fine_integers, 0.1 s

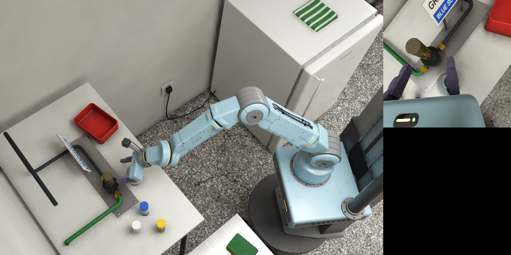R 793 -34 125, 78 -17 -60, -22 -98 0, 68. Base. Camera 707 643 1583, -11 -48 -87, -99 13 5
79314,-3411,12459,27058,-2955,13623,6774,0,0,0

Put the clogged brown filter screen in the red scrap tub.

82410,-1727,14831,26666,-3068,13893,6774,-2,2,0
